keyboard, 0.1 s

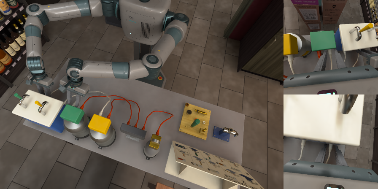R -576 985 459, -14 94 -31, -95 -3 32, 32. L -339 846 357, -30 92 -25, -92 -21 33, 32. Base. Camera 1081, 4 90 44, 100 -4 0

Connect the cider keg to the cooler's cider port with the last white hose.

R> d6 r15 w14 L> d7 r9 w17
